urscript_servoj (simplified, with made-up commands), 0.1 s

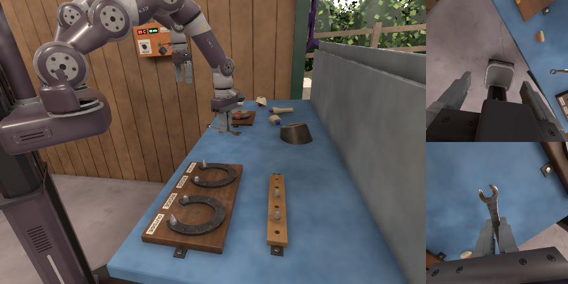R joints 0 55 2 89 0 34 -104, 520 -191 83, -2 0 -100, -97 -24 2, 13. L joints -10 30 14 83 0 54 10, 508 114 238, 0 0 -100, 0 -100 0, 94. Torso joints 821. Base. Camera 73 -873 390, 45 80 -40, 85 -52 -8
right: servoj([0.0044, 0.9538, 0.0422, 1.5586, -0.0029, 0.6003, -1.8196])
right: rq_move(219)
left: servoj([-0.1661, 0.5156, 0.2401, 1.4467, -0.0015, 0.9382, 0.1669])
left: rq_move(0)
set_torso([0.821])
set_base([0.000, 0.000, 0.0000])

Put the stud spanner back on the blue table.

right: servoj([-0.0737, 1.1001, -0.0046, 1.3523, 0.0039, 0.7055, -2.1222])
right: rq_move(255)
left: servoj([-0.1658, 0.5165, 0.2397, 1.4458, -0.0005, 0.9395, 0.1661])
set_base([0.000, 0.000, 0.0001])
